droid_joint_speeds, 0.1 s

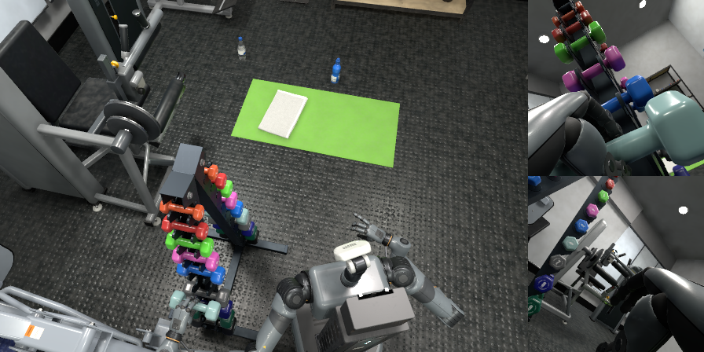R joints -47 46 -5 127 -32 36 59, 350 -183 488, 52 58 -63, 41 48 77, 52, tips 17 12 123, 27 81 125, 6 81 124, -22 144 97. L joints -48 39 68 71 -30 103 101, 115 616 661, 67 -46 -58, -57 18 -80, 20, tips 13 -18 124, 24 -54 123, 6 -56 122, -14 -43 56. Torso joints 209. Base. Camera -271 338 2234, 51 -6 -86, -18 -98 -4

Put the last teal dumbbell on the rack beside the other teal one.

[0.00, 0.00, 0.01, 0.00, 0.00, 0.00, 0.00, 0.45, 0.000, 0.000, 0.000, 0.000, 0.000, 0.000, 0.000, 0.000, 0.000, 0.000, 0.000, 0.000, -0.01, 0.09, -0.04, -0.04, 0.05, -0.05, 0.00, 0.94, 0.000, 0.000, 0.000, 0.000, 0.000, 0.000, 0.000, 0.000, 0.000, 0.000, 0.000, 0.000, -0.002, 0.000, 0.000, 0.00]
